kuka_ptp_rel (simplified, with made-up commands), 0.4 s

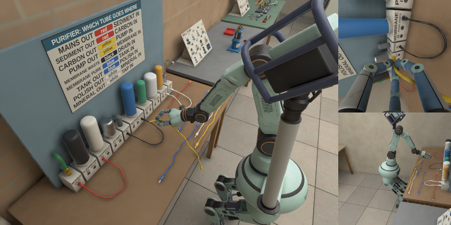R joints -9 7 138 -7 -38 -145, 499 105 976, 86 22 -47, -52 44 -74, 3, tips 0 -11 148, 7 5 146, -7 6 146. Torso joints 204. Base. Camera 48 754 1766, 37 -63 -68, -86 -51 0

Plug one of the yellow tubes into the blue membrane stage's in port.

PTP_REL {A1 -3.36, A2 17.31, A3 -4.04, A4 10.76, A5 -23.70, A6 -11.38}
GRIP(0.0)
